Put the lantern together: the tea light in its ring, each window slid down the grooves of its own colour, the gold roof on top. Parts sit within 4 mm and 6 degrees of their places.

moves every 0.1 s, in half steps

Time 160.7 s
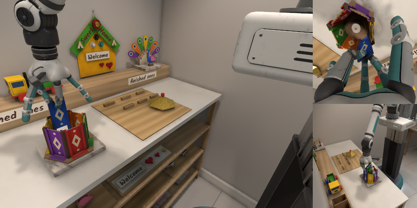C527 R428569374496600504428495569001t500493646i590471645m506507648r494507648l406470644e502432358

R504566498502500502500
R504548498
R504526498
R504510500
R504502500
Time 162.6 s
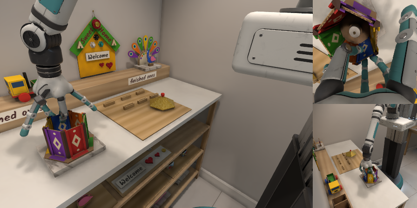C527 R428579373496600505428494569025t500480646i607466634m513517646r488516646l393465634e499440358

R502478500t500496500m502503500r498503500
R506460504t500495501m502504500r498504500
R514440510i502499498m502503500l499500499
R530434524498500500500
R556448547r499501500
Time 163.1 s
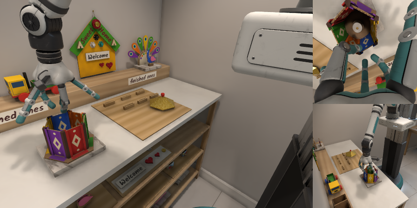C527 R431567376495600504428494569034t500475647i612463629m515520647r486520647l388463630e503431359

R577472567498500498500
R585492577
R585506577
R587512575498500498500
R587512575
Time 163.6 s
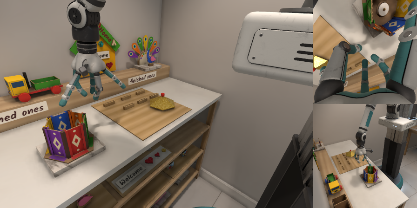C527 R452566395496600503428496569034t500475647i613463629m515520647r485521646l387463629e512422371

R587514575500500498500
R587514575500500498500
R587514575
R585514577500502498500
R587514575
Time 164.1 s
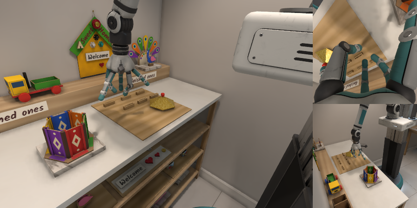C527 R475570415497600502428497569034t500475647i613463629m515520647r485521646l387463629e521420384

R587514575498500498500
R587512575
R585512575
R585514575500500498500
R585514575
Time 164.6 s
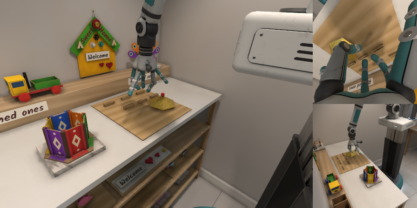C527 R498574435498600500428499569034t500475647i613463629m515520647r485521646l387463629e532422399

R587514575500500498500
R581516571
R569516559500500498500
R554514545
R536514530
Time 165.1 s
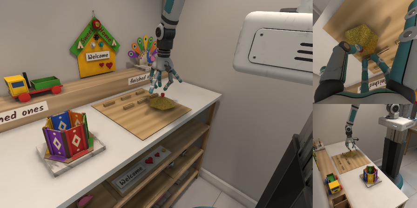C527 R517578452499600499428500569034t500475647i613463629m515520647r485521646l387463629e542426410

R520514516
R508512504
R502508500
hold
hold
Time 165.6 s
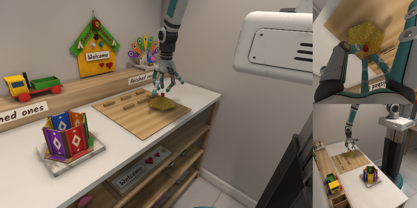C527 R520581454500600500428500569034t500475647i613463629m515520647r485521646l387463629e543429412

R502498498
hold
hold
hold
R500498496
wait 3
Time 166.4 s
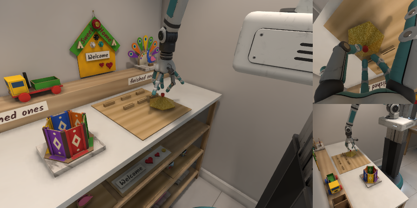C527 R520581454500600500428500569034t500475647i613463629m515520647r485521646l387463629e543429412

R500514498t500504500m498498500r501498500
R498530498t500506500m497496500r503496500
R498534498t500506500m497496500
R498528500t500506500m497496500r503496500
R502520498t500506500m497496500r503496500
